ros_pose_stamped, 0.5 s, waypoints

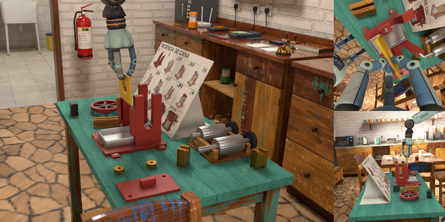R 447 -31 232, 9 -5 -99, 53 -84 10, 1, tips 0 -7 146, 10 6 147, -6 2 145. Base. Camera 105 -1174 540, 38 86 -34, 92 -39 2
pose: {position: {x: 0.4475, y: -0.0314, z: 0.2319}, orientation: {x: 0.959, y: 0.278, z: 0.037, w: 0.039}}
gripper: {position: 0.0007}
thumb: {thumb_x: 0.0000, thumb_y: -0.0070, thumb_z: 0.1457}
index: {index_x: 0.0105, index_y: 0.0064, index_z: 0.1473}
middle: {middle_x: -0.0056, middle_y: 0.0016, middle_z: 0.1450}
base: {forward: 0.0000, left: 0.0000, turn_left: 0.000}

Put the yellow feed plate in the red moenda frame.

pose: {position: {x: 0.4511, y: -0.0264, z: 0.2229}, orientation: {x: 0.954, y: 0.290, z: 0.054, w: 0.045}}
gripper: {position: 0.0195}
thumb: {thumb_x: 0.0000, thumb_y: 0.0117, thumb_z: 0.1339}
index: {index_x: -0.0172, index_y: -0.0101, index_z: 0.1259}
middle: {middle_x: 0.0188, middle_y: -0.0104, middle_z: 0.1260}
